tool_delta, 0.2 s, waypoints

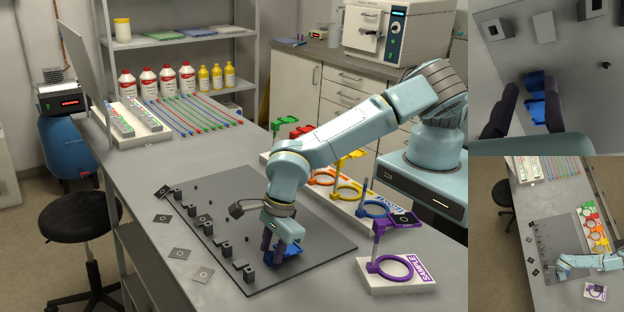R 65 568 716, -22 97 -12, -51 -1 86, 36. Base. Camera 612, 0 44 90, 100 1 0

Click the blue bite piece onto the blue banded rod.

R496498513500500500500 B500499500
